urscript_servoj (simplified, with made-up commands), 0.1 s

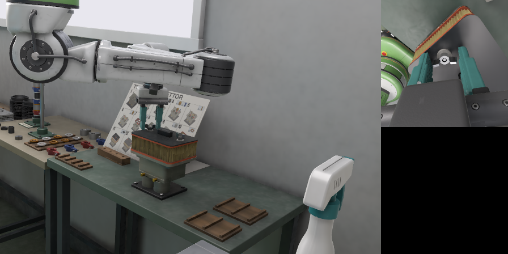R joints 43 87 -90 129 88 -92 28, 751 99 996, 0 0 -100, 85 -52 0, 40. Torso joints 430. Base. Camera -104 -782 1306, 75 62 -24, 65 -75 8
servoj([0.7443, 1.5153, -1.5699, 2.2522, 1.5273, -1.6042, 0.4828])
rq_move(148)
set_torso([0.430])
set_base([0.000, 0.000, 0.0000])

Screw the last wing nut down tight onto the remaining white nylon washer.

servoj([0.7441, 1.5146, -1.5704, 2.2513, 1.5268, -1.6042, 0.4037])
rq_move(126)
set_base([0.000, 0.000, 0.0002])
